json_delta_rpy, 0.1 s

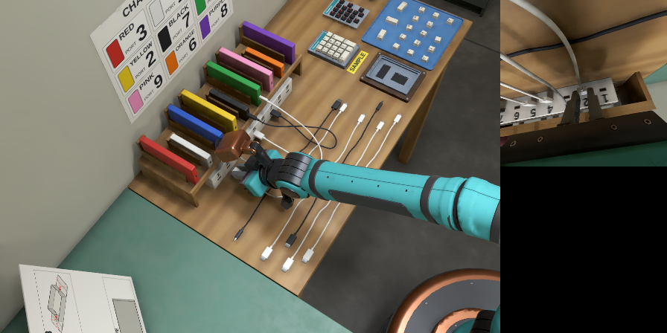R 793 -19 40, 75 -4 -65, 6 100 0, 15. Camera 380 472 1199, 30 -39 -87, -86 -51 -6

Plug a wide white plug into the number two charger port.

{"arm": {"grip": 0.00}}
